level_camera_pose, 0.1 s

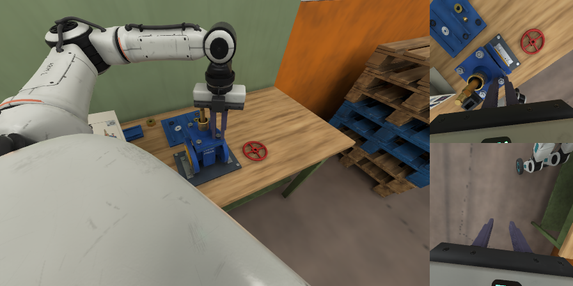R 650 201 -219, 0 100 0, -44 0 90, 45. L 12 342 339, 0 100 0, 100 0 -10, 16. Base. Head 40 49. Camera 1329, 0 75 66, 100 0 0
R663550195500600500456500590045 L503586335500600500600500490016 B500500500 E500500

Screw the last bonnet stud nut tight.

L503586335500600500599500487000
